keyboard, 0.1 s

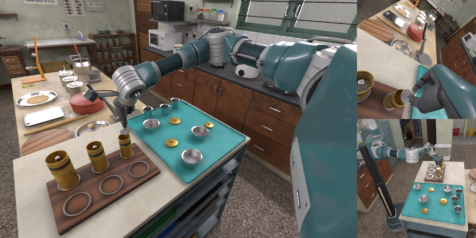R -191 377 519, 0 100 -1, -50 1 87, 1, tips 15 35 124, 16 58 125, 6 44 64, -10 42 57, -22 41 52. Base. Camera 559, 3 56 83, 100 -5 0

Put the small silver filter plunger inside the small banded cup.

> f1 s1 x1
